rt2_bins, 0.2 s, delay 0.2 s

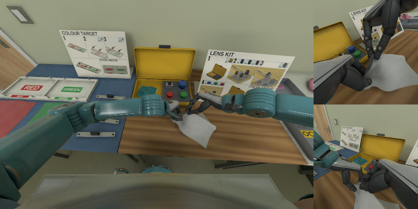R 380 -144 162, -18 59 -79, 97 22 -5, 0, tips 15 39 125, 21 52 126, 4 52 124. L 384 -102 89, -21 -35 -91, -93 35 9, 0, tips 16 -40 123, 21 -54 124, 4 -56 124. Base. Head 0 55. Camera 139 0 556, 57 0 -82, 0 -100 0

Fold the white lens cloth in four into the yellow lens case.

0 139 133 151 150 133 139 255 128 128 128 128 128 128 128 128 128 139 143 159 143 125 125 255 128 128 128 128 128 128 128 128 128 128 128 128 128 128
